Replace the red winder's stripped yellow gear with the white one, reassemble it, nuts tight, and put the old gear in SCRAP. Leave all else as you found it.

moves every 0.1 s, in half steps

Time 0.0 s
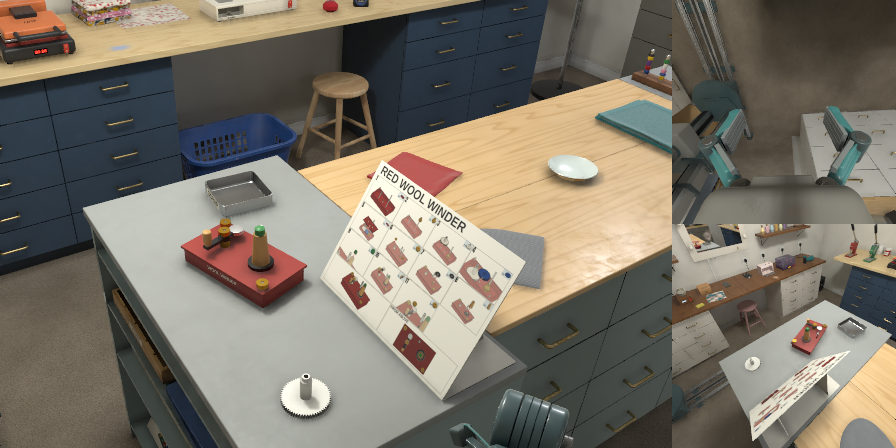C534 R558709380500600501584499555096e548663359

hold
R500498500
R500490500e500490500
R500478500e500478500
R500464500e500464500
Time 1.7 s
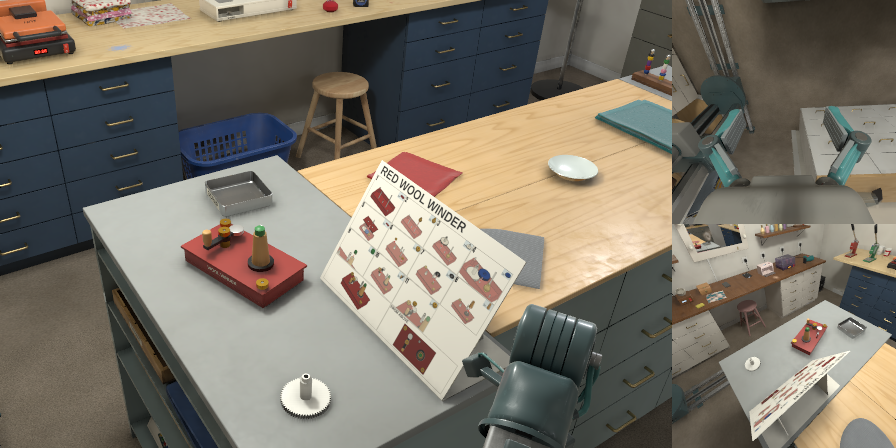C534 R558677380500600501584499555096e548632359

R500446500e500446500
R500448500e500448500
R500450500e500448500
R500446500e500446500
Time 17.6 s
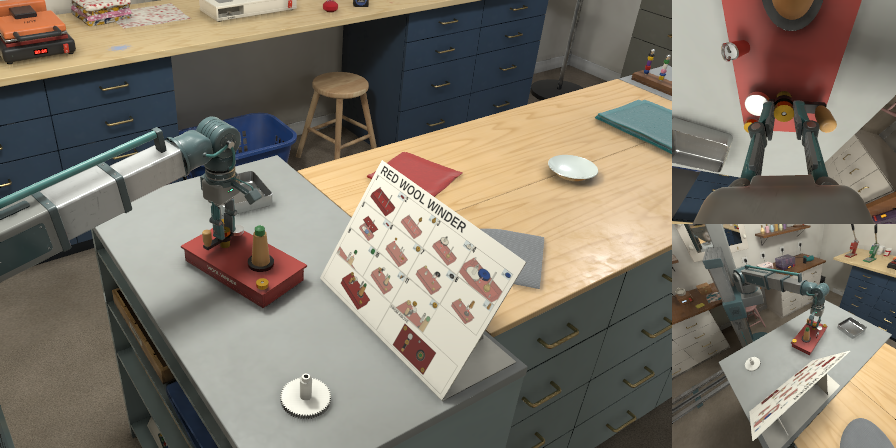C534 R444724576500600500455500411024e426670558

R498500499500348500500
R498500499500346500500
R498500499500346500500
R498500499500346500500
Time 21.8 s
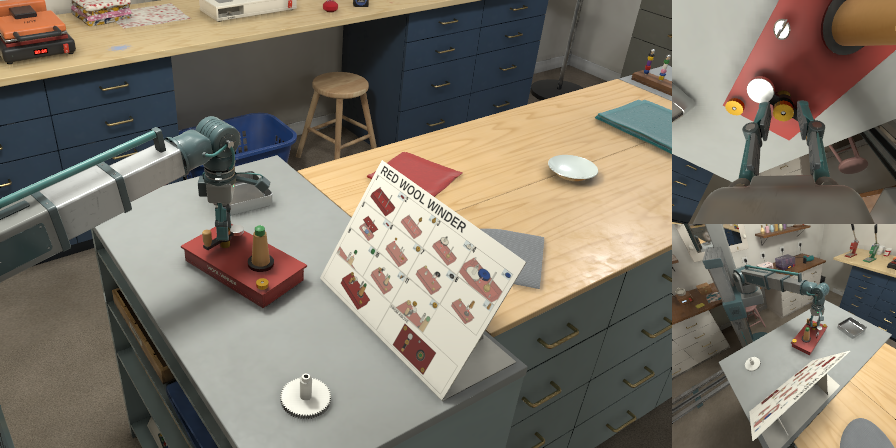C534 R444724576500600500490500401034e425670558

R500500500500654500500
R500500500500654500500
R500500500500652500500
R500500500500652500500
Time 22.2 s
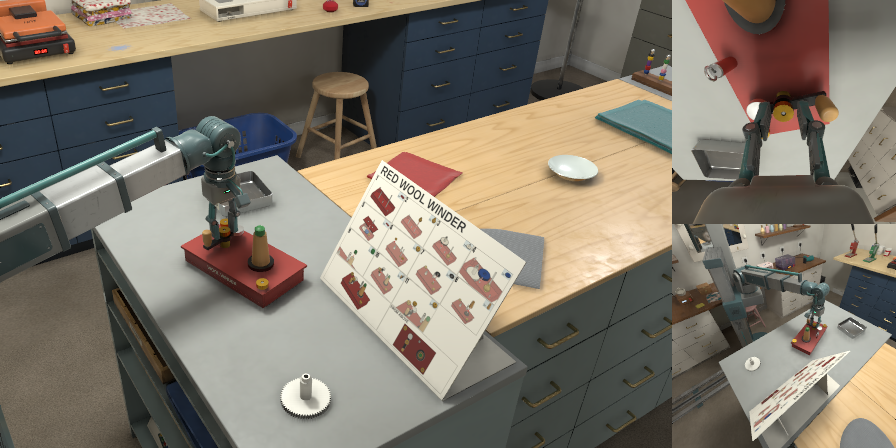C534 R444724576500600500416500445034e426670559

R500500500500654500500
R500500500501646498481
R500500500501604498500
R500500500500546500500
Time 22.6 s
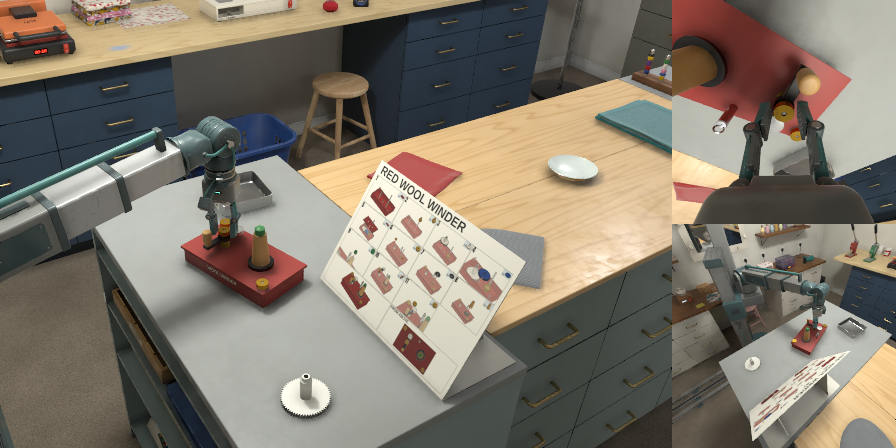C534 R444724576500600500403500524030e426670558

R500500500500470500500
R500500500500408500500
R500500500500368500500
R500500500500352500500
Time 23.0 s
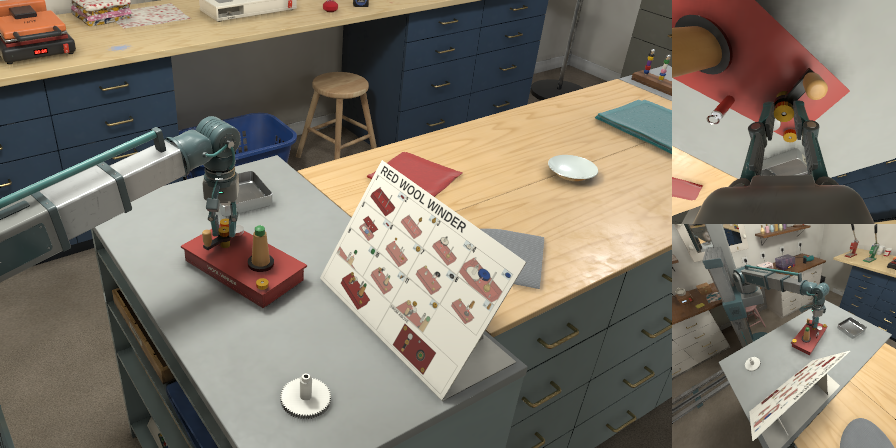C534 R444724576500600500401500489024e426670558

R500500500500348500500
R500500500500348500500
R497500500500346500500
R497500500500346500500
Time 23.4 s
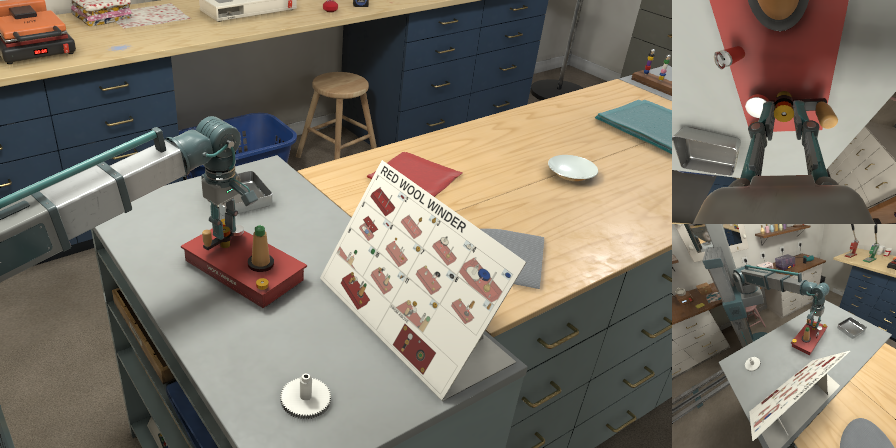C534 R444724576500600500445500416024e426670558

R498500499499346502500
R498500499499346502500
R498500499500346500500
R498500499500346500500
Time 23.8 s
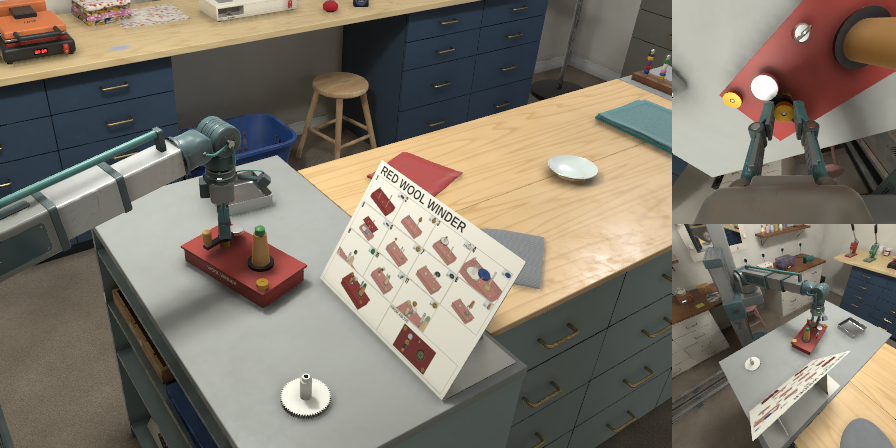C534 R444724576500600500531500405024e426670558

R498500499500346500500
R498500499500346500500
R498500499500346500500
R498500499498348499500
